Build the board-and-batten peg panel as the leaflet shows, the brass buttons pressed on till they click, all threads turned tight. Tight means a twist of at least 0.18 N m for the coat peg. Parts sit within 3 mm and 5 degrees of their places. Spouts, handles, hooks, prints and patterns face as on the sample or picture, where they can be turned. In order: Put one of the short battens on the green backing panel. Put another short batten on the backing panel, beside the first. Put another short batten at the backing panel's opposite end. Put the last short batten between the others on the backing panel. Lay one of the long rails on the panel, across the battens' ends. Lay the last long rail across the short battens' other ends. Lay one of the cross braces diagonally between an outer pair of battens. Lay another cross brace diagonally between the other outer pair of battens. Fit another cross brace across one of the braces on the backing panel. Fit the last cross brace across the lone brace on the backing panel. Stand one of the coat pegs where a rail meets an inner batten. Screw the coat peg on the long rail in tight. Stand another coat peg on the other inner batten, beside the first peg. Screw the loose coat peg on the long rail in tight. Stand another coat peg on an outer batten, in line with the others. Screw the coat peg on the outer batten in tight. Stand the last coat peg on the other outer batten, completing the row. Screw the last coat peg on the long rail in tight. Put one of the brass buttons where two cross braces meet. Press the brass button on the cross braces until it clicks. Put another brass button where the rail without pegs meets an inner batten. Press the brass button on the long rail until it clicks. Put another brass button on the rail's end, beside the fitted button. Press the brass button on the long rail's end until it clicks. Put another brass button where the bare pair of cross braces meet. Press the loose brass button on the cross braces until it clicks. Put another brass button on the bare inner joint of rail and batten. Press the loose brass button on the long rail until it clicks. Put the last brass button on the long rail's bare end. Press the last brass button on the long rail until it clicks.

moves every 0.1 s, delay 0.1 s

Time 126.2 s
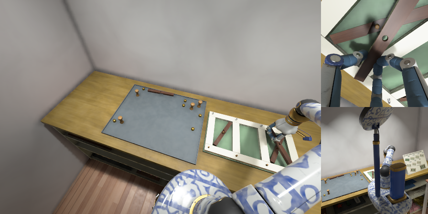C551 R661677340504600496400504497014t500479645i505510640m495510640e615582282

R505504499500499499500
hold
hold
hold
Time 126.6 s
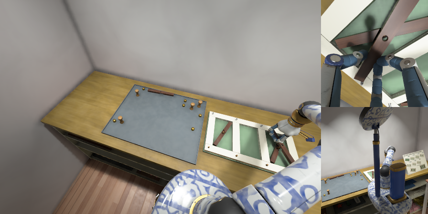C551 R665679339505600496400505493014t500479645i505510640m495510640e616585282

R500501500
R500503500499500500500
R499505500
R499505501499500500500
R500505500499500500500
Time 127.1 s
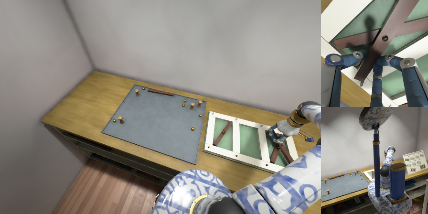C551 R665681339505600496400505493014t500479645i505510640m495510640e616585282

R500505500499500500500
R499506500
R499506500
R500506500
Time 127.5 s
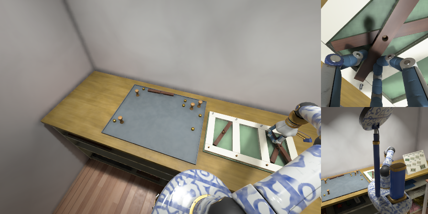C551 R665683339505600494400504493014t500479645i505510640m495510640e616587283

R500505500
R500505500
R500505500
R500506500
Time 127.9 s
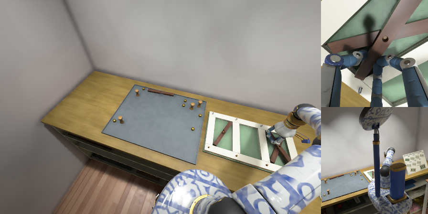C551 R665685339505600494400504493014t500479645i505510640m495510640e617588284

R500506500
R500507501
R500499500
R500499500m522479478
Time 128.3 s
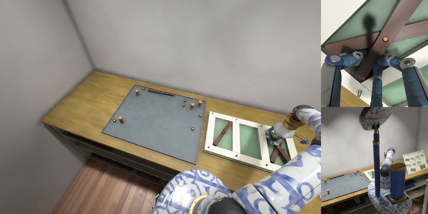C551 R665687339505600494400505493014t500479645i505511640m496511639e617590285

hold
hold
hold
hold
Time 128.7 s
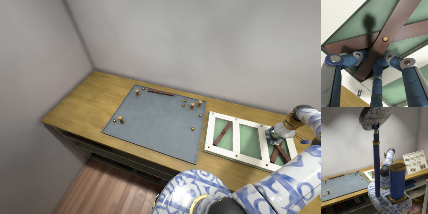C551 R665687339505600494400505493014t500479645i505510640m496511640e617589284

hold
R500498500503500501500
R500496500507501502500
R500497500507501502500
R500501500
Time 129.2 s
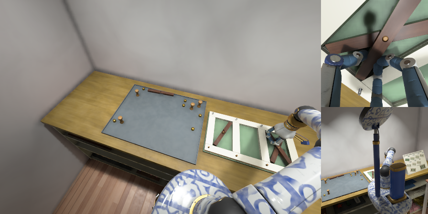C551 R665686339504600499400504494014t500479645i505510640m496511640e618588281

R500505500
R500506500
R500505500
R500503500
